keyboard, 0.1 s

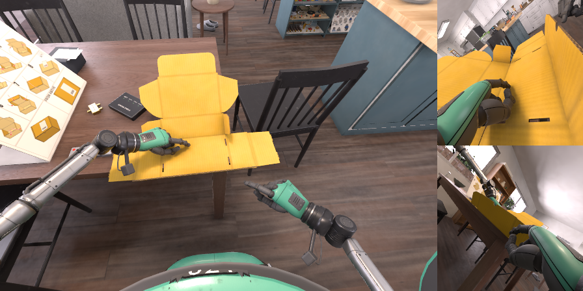R 130 587 227, -53 72 44, -56 -69 45, 0, tips 33 78 95, 28 110 121, 6 40 64, -10 38 58, -22 37 55. L -164 583 378, 24 96 15, -81 29 -52, 0, tips 33 -78 95, 29 -112 121, 5 -40 64, -10 -38 58, -22 -38 54. Base. Head -4 50. Camera 1323, 0 82 57, 100 -1 0

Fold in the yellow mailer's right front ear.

-
